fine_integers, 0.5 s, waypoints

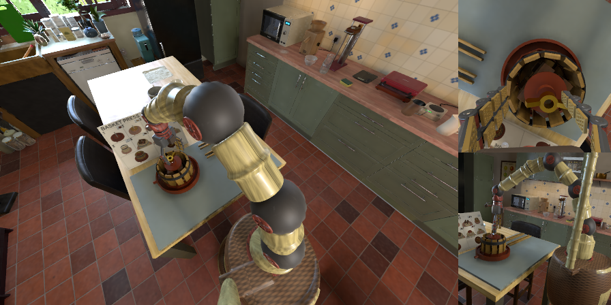R 575 290 218, -1 0 -100, -72 69 1, 93. Base. Camera 47 172 911, 53 -19 -82, -33 -94 0
57484,29029,21779,12290,-28798,-121,9303,0,0,0

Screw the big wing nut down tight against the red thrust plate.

62679,31585,21683,15396,-27270,-81,9326,-4,9,-1
